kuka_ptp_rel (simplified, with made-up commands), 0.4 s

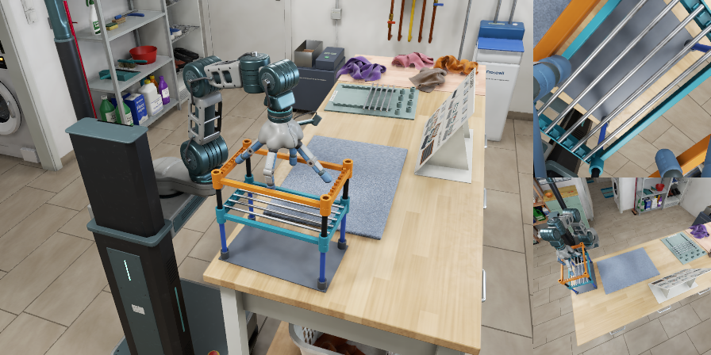R joints 94 20 4 80 0 96 70, -86 -472 1157, 0 0 -100, -100 6 0, 118, tips 0 -74 159, 124 0 139, 0 63 160, -124 0 138. Torso joints 581. Base. Camera -1037 -838 1812, 77 33 -55, 37 -93 -4

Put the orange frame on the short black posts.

PTP_REL {A1 -0.19, A2 -0.05, A3 0.01, A4 -0.35, A5 0.04, A6 0.34, A7 0.20}
GRIP(95.1)
SET_thumb({thumb_x 0.0, thumb_y 19.1, thumb_z 1.2})
SET_middle({middle_x 0.0, middle_y -21.6, middle_z 1.4})
